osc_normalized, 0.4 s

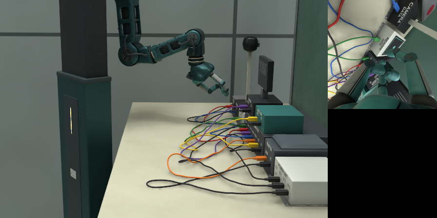R 322 -286 124, 58 -38 -72, 61 -38 70, 30, tips 0 29 107, 18 10 152, -18 10 152. Base. Camera -916 -1564 480, 58 78 -23, 80 -60 1

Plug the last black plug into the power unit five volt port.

[0.360, 0.515, -0.084, 0.008, 0.016, 0.246, 0.60, 0.000, 0.000, 0.000, 0.000, 0.000, 0.000, 0.000, 0.000, 0.000, 0.000, 0.000, 0.000]
